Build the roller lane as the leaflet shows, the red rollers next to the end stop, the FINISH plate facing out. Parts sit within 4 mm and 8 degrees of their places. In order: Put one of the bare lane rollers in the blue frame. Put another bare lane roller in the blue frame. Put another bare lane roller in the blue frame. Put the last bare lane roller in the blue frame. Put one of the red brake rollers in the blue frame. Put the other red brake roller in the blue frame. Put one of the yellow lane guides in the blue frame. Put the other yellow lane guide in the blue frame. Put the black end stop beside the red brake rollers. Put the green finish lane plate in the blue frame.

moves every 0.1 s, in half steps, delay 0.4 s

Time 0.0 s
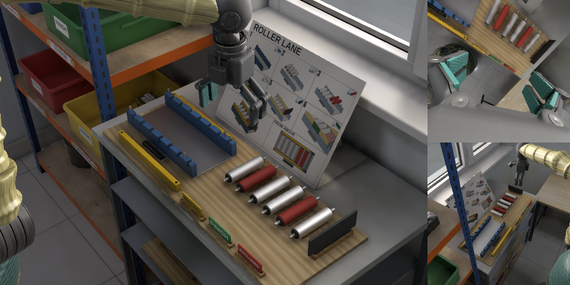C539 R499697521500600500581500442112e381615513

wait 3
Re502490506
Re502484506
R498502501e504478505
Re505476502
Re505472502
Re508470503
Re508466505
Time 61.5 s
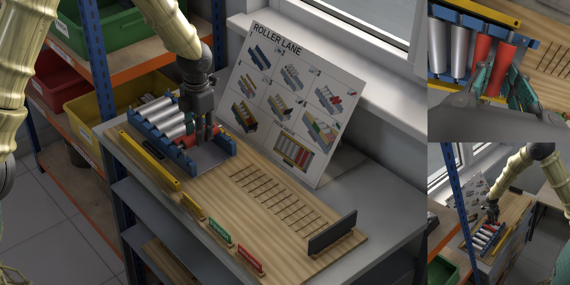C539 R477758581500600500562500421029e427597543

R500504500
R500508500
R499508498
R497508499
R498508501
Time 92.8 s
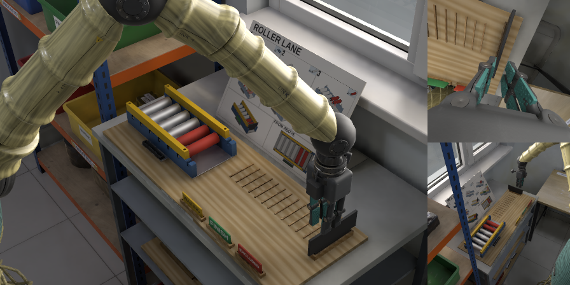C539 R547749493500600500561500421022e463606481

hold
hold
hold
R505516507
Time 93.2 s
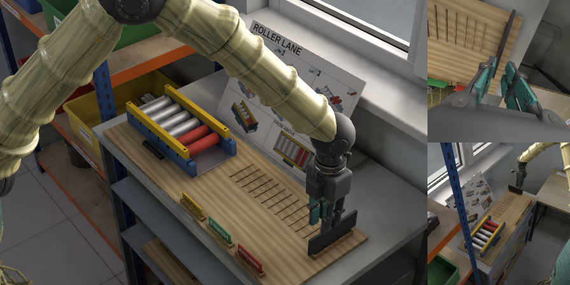C539 R547749493500600500561500421022e463606481

R510534513
R507548512
R503548507
R499536503
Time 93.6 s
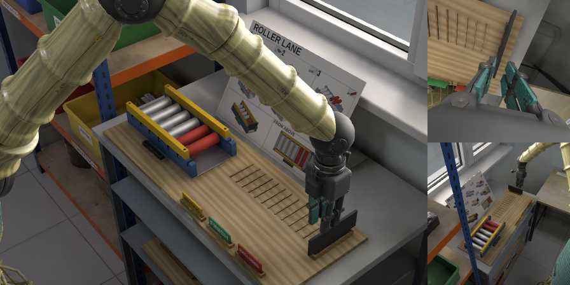C539 R546749493500600500561500421022e463606481

R498522501
R498512501
R498506501
hold
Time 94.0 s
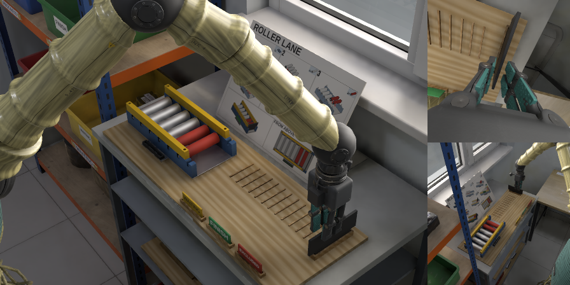C539 R548758495499600500561500421022e468612483

R498500501
R498498501500500500478
hold
hold
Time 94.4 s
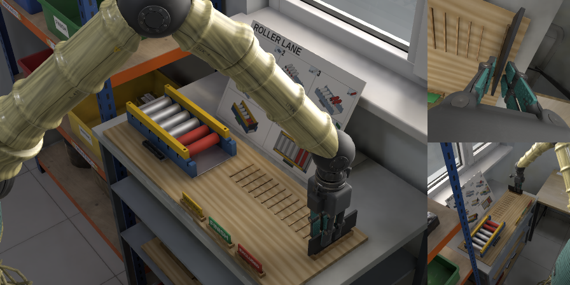C539 R548762495500600500561500421022e470614483

hold
R498496501
R498484501
R498468501
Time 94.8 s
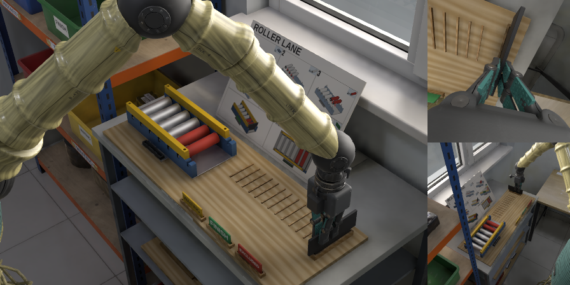C539 R548762495500600500561500421006e470614483

R492454507
R481446518
R460446541
R440454562
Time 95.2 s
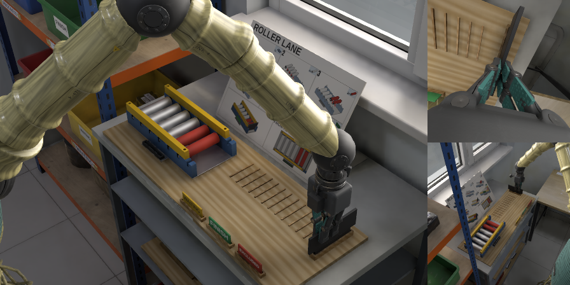C539 R548760495500600500561500421006e469613483

R428468573
R425480577
R427488576
R427490578
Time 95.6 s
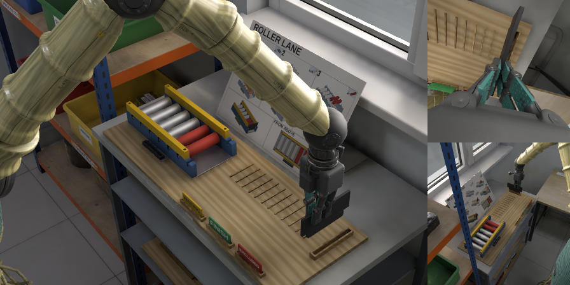C539 R542750501500600500561500421006e462606485

R425488578
R424488579
R423488577
R425488577
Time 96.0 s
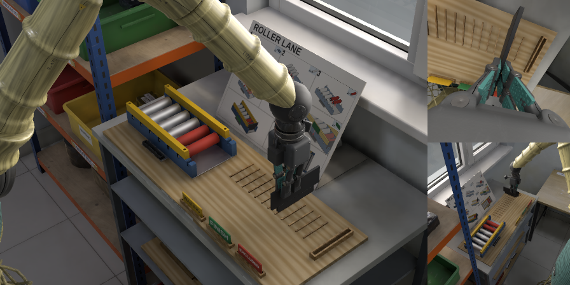C539 R527746517500600500561500421006e452598496

R427488578
R425488578
R424488579
R425488578500498500500
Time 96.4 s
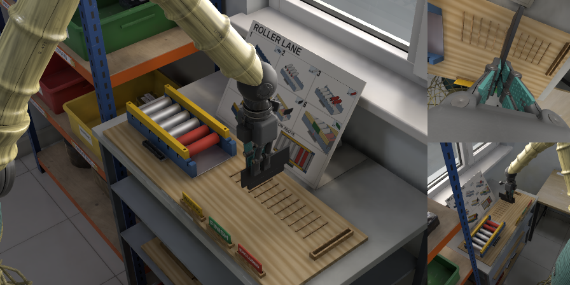C539 R511744534500600500561500421006e442592507

R427490576
R428496575
R439510563
R454522548
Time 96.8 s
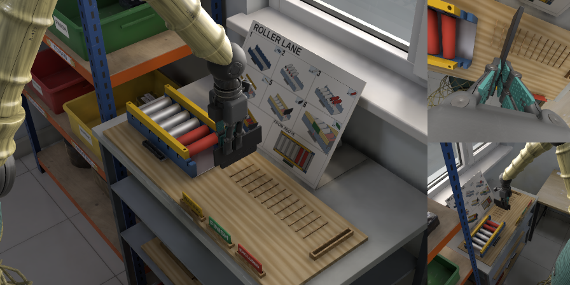C539 R497742549500600500561500421006e431588518

R476528527
R493526509
R498518501
R500510500
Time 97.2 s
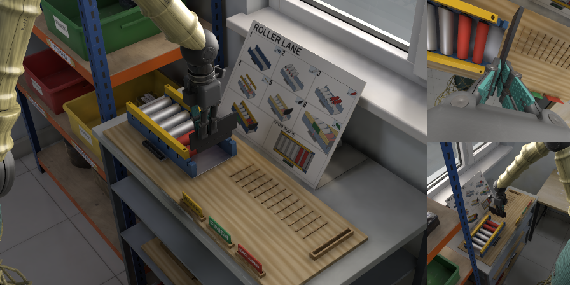C539 R480742566501600499562499421006e420587528

R498506501
hold
R500502500
hold
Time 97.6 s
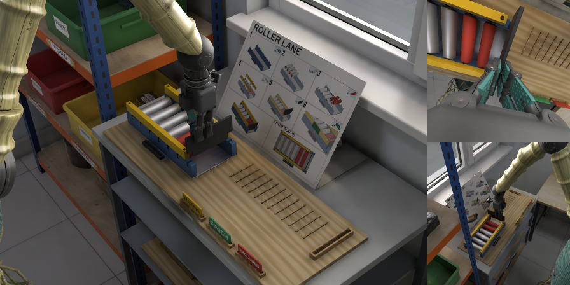C539 R479747568500600500562500421006e422589532

hold
hold
R500500500502500499500
R499504498503500501500
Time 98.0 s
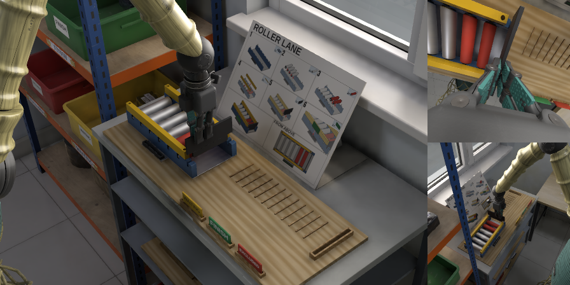C539 R479748568500600500562500421006e423590533

R499508498503500501500
R499510498
R498510501
R498508501
R498508501
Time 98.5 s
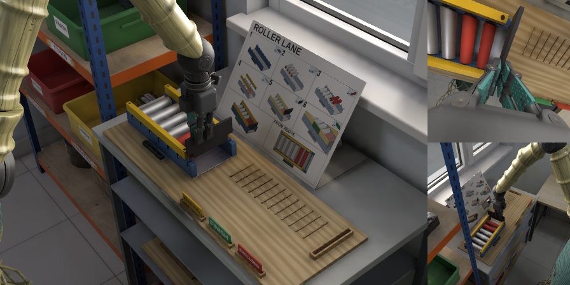C539 R479749568500600501562501421006e424590532

R500510500
R500510500
R500508500
R498508501
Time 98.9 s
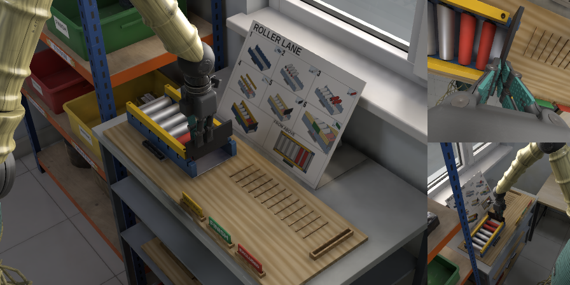C539 R478751568500600501562501421006e426591532

R498510501
R500510500
R499510498
R499510498
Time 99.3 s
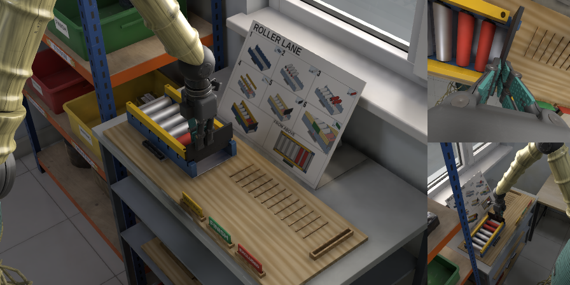C539 R479753568500600501562501421006e427592533

R500510500
R500510500
R500510500
R500508500
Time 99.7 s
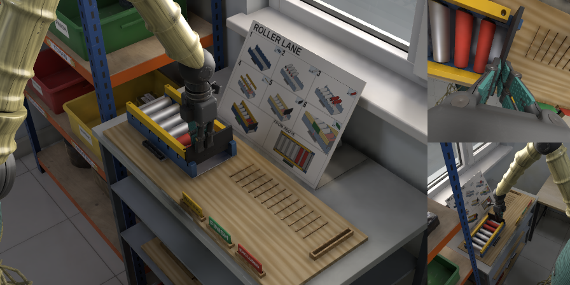C539 R478755568500600501562501421006e429593534

hold
hold
R500502500500500500512
R500500500
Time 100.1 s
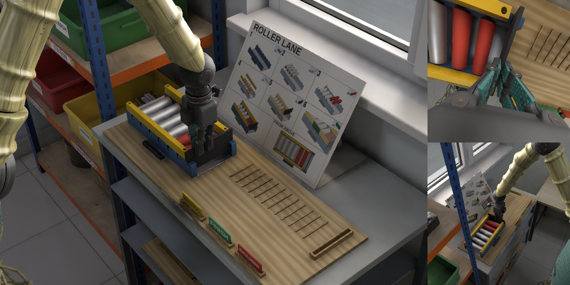C539 R478758568500600501562501421006e430595535

R499498498
R497492499
R498484501
R500474500
R502460493500498500500
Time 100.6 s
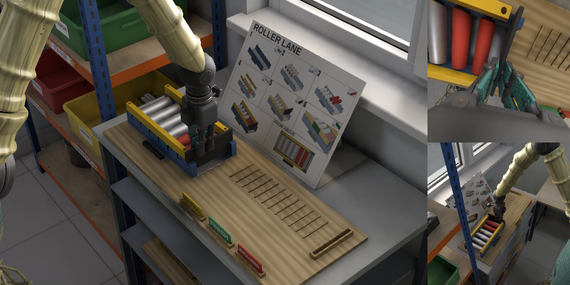C539 R479758568499600501562501421012e431595535

R503450480500492500500
R509452451499470498500
R517462423499446498505
R523478405500430500500
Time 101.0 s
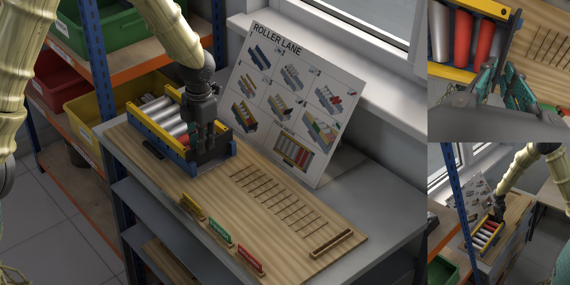C539 R478755568499600501562501421018e428593534

R521496400500424500500
R521506400500424500500
R520508402497424499500
R522508401497424499500
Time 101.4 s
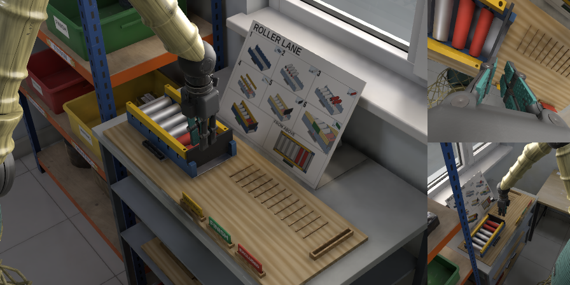C539 R480745558500600501577500437021e427587519

R522510401497424499500
R521512406499428498500
R518514414499434498500e511514423
R515520423497442499500e505508464
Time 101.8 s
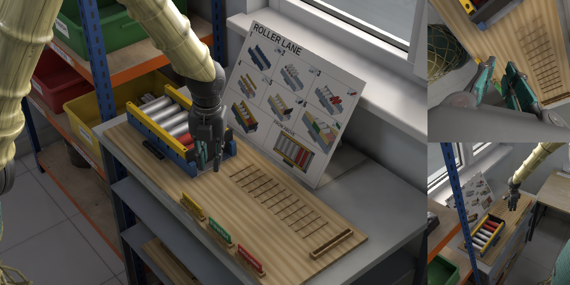C539 R485745537499600501599501488023e436587493

R512528433497454499500e511510483
R511532451497470499500e517510500
R507530474497486499500e516508519
R502522493e512504530
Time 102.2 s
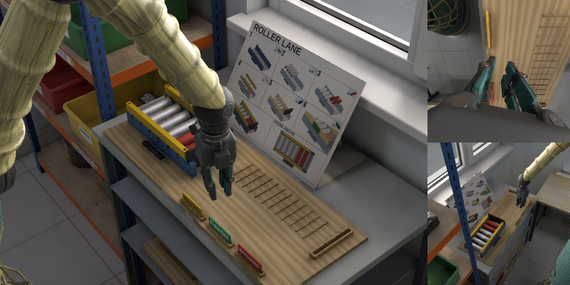C539 R489748516499600502591500540023e442590469

R498512501e505500530
R498506501e502498523
Re502500512
hold
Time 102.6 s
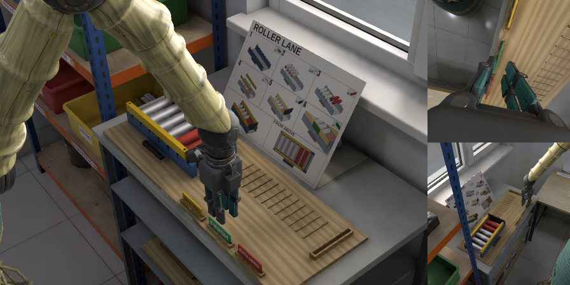C539 R492754506499600500579500561023e445593467

hold
R498500501
hold
hold
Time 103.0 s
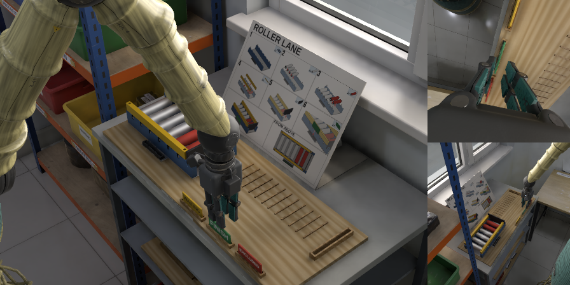C539 R491756506500600500579500561023e446593472

hold
R493514505
R487528510
R487536511
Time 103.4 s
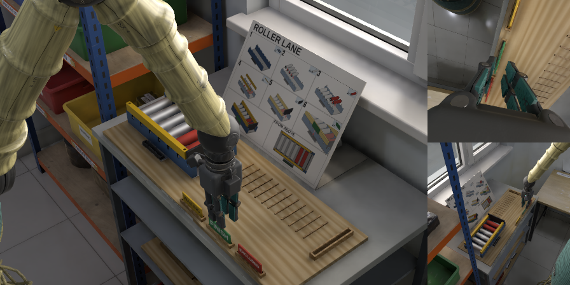C539 R491757506500600500579500561023e446593472

R492534507
R494526502
R498518501
R499510503
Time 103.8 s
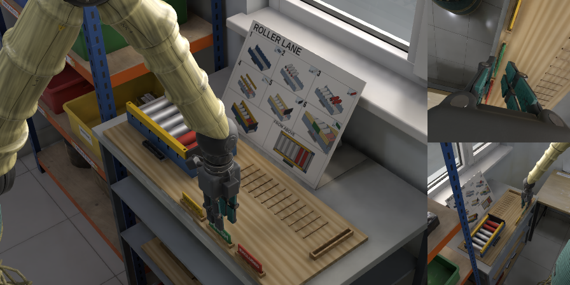C539 R490760507500600500579500561023e448594475

R498506501
hold
hold
R500498500500500500477
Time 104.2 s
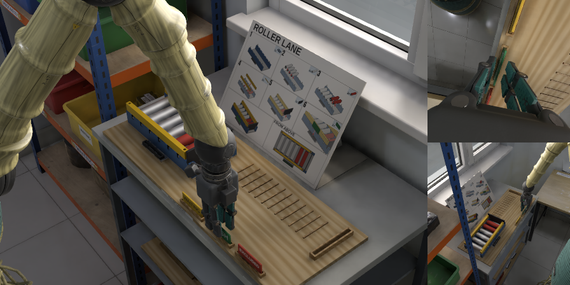C539 R489766507500600500579500561023e452597480

hold
hold
hold
hold
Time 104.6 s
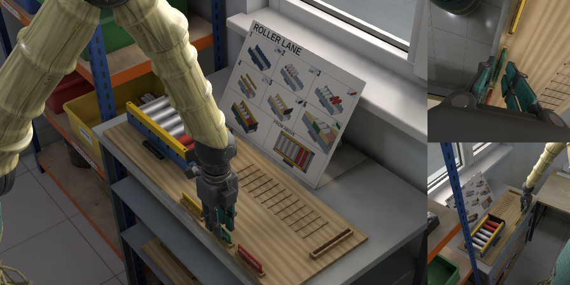C539 R489767507500600500579500561023e453598480

hold
R498498501
R498486501
R499472503
R494456507
R488446518
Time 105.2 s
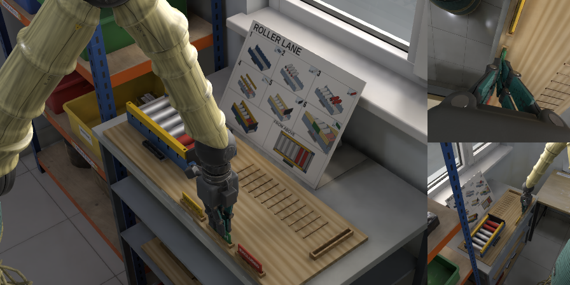C539 R489766508500600500579500561004e453598480

R472446543502500499500
R456454569504500500500
R448468587504500500500
R444484593504500500500
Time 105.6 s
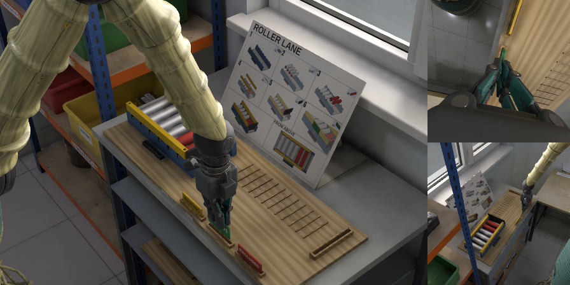C539 R489760508500600500579500561004e449595477

R442498593504500500500
R443500595506500500500
R442500593507498502500
R442500593507498502500
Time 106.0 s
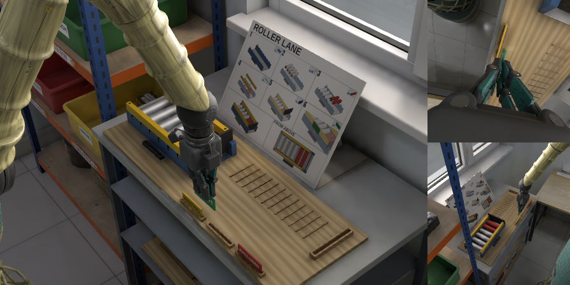C539 R479751524501600502579499561004e439588481

R442502593506500500500
R443502595506500500500
R441502596507500502500
R443502595507500502500
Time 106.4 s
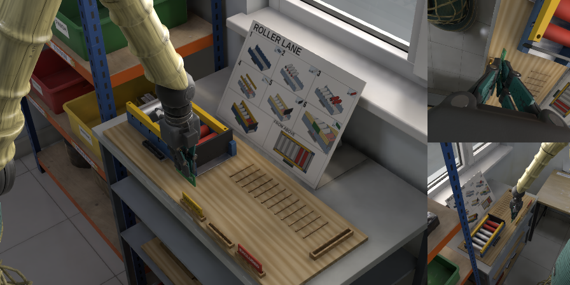C539 R467751544501600505579496562004e435586496

R444504593506500500500
R444508593506500500500
R450518580
R464530561504500500500
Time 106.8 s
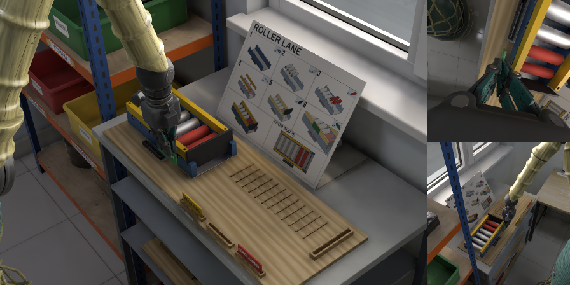C539 R455751564501600508579494561004e430586510

R481534533
R492528514
R497518503
R500512500
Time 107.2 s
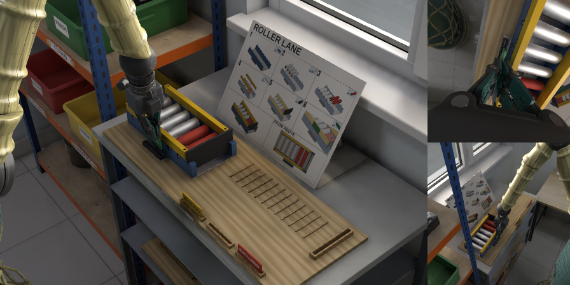C539 R444754582502599511578492561004e424588526

R500508500
hold
R500502500
hold
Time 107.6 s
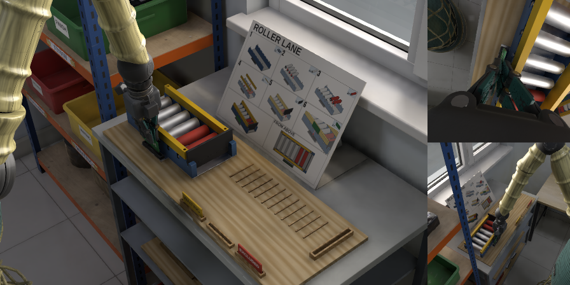C539 R442759585502599512579491561004e425592534

hold
hold
hold
hold
R502502499
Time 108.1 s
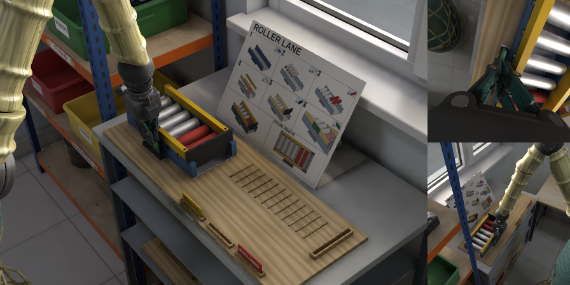C539 R443760585502599512578491561004e425592535

R503506501
R503508501501498502500
R502508499
R503508497500500500500
R501506497
R498506501497500497500
R497508503493500494500
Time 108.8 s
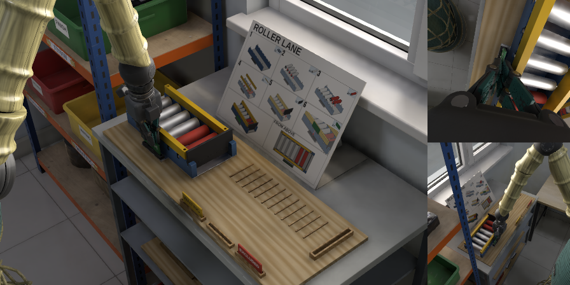C539 R443761585502599512578491561004e427593535

R497508503491502493500
R495508504491500493500
R496506501
R498506501497500499500
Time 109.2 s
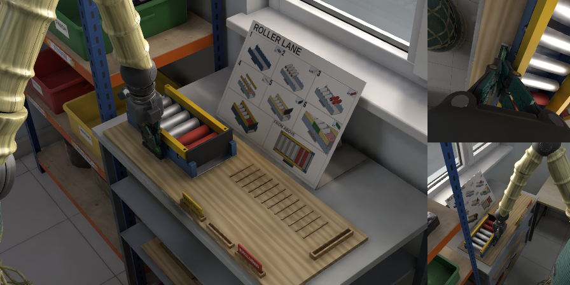C539 R444763585502599512578491562004e427594537

hold
hold
R499502498500498500510
R499500498500498500503
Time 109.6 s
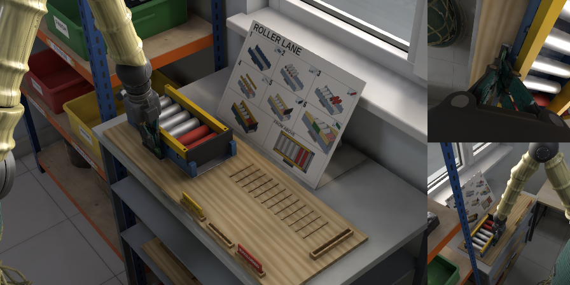C539 R443765585507600506578491561004e419595545

R499498498
R501492502
R498488501
R497480499
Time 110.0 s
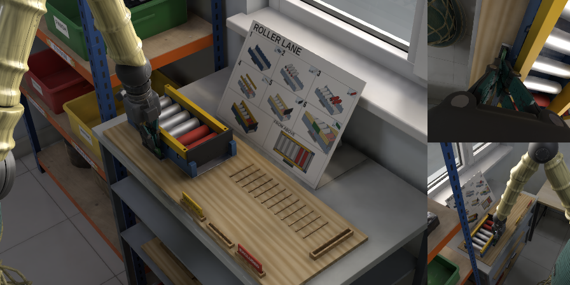C539 R443765585507600505578491561005e418595546

R495466498e484478474
R494452496e477470462
R488436492e471460443
R482422486499500503500e468454424
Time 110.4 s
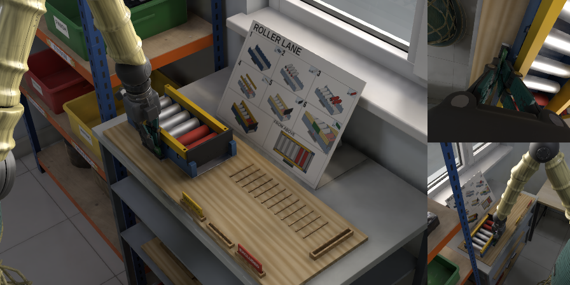C539 R443764585507600505578491562008e418594545

R474414478496500506500e468454414
R468418474492500507540e474460411
R469434476492500507540e482470426
R476450482494500507540e486480443
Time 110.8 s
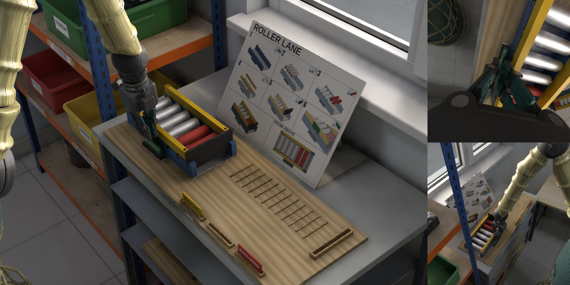C539 R441754584507600505578491562008e413588536

R485468489496500506540e490488463
R491480493499500503540e494494479
R494488496498500501540e498496488
R497492497498500501526e500498494
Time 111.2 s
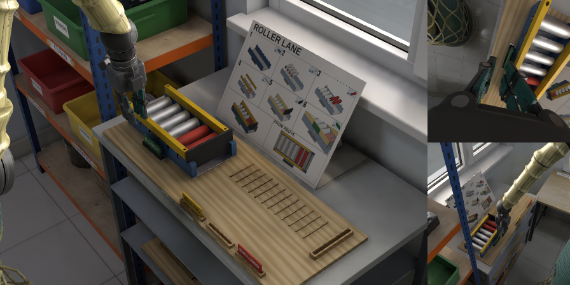C539 R435737579503600502578497562033e407579518

hold
R498498501
hold
hold
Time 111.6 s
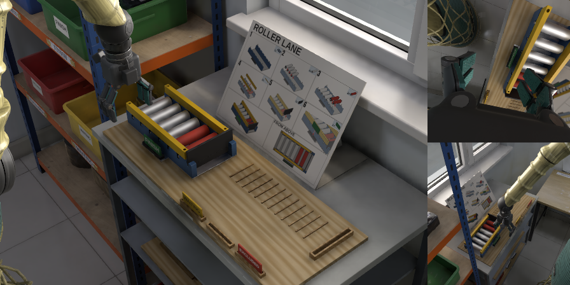C539 R433732577500600500578500562102e405577512

hold
hold
hold
hold
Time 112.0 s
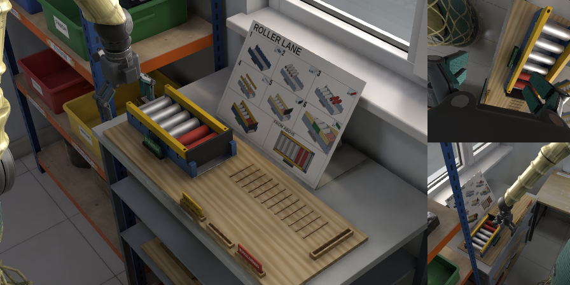C539 R432731577500600500578500562112e404577512

hold
hold
hold
hold
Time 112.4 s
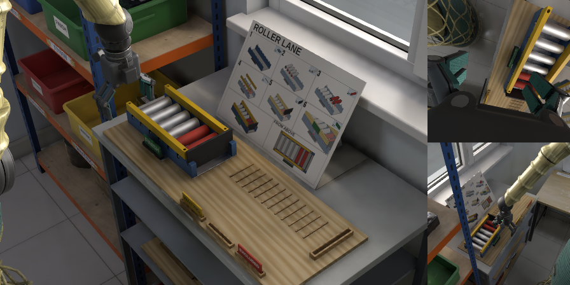C539 R432731577500600500578500562112e404577512

hold
hold
